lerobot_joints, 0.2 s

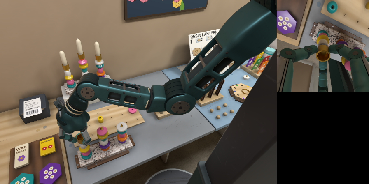R joints -86 21 83 13 -68 160, 91 484 158, 1 -1 -100, 27 -96 1, 28, tips 0 -22 152, 20 11 153, -20 11 152. Torso joints 827. Base. Camera -283 315 730, 73 -7 -68, -7 -100 3
{"j1.pos": -86.1, "j2.pos": 21.4, "j3.pos": 83.3, "j4.pos": 13.0, "j5.pos": -67.6, "j6.pos": 159.6, "grip.pos": 19, "thumb_x.pos": 0.0, "thumb_y.pos": -22.4, "thumb_z.pos": 152.2, "index_x.pos": 19.5, "index_y.pos": 11.3, "index_z.pos": 152.7, "middle_x.pos": -19.5, "middle_y.pos": 11.3, "middle_z.pos": 152.0, "t1.pos": 827.4, "forward.pos": 0.0, "left.pos": 0.0, "turn_left.pos": 0.0}

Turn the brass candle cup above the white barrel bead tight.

{"j1.pos": -82.4, "j2.pos": 24.8, "j3.pos": 77.9, "j4.pos": 30.1, "j5.pos": -76.8, "j6.pos": 129.8, "grip.pos": 20, "thumb_x.pos": 0.0, "thumb_y.pos": -22.8, "thumb_z.pos": 152.0, "index_x.pos": 19.4, "index_y.pos": 11.4, "index_z.pos": 152.2, "middle_x.pos": -21.0, "middle_y.pos": 12.0, "middle_z.pos": 152.0, "t1.pos": 827.4, "forward.pos": 0.0, "left.pos": 0.0, "turn_left.pos": 0.0}
